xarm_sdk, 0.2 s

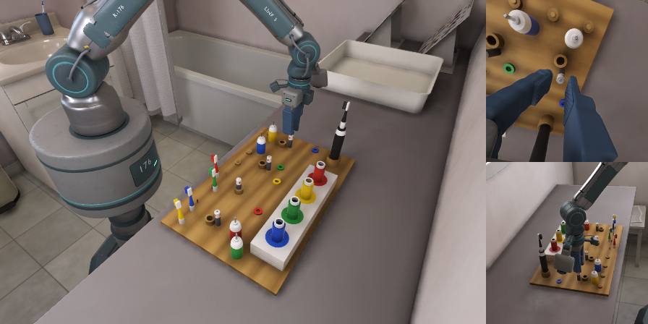R 598 201 85, 0 0 -100, 30 95 0, 24. Camera 666 -603 616, -21 73 -65, 96 28 0
arm.set_servo_cartesian([598.4, 200.6, 85.3, -180.0, -0.1, 162.3])
arm.set_gripper_position(227)

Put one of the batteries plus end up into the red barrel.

arm.set_servo_cartesian([598.3, 198.2, 85.0, -180.0, -0.1, 162.3])
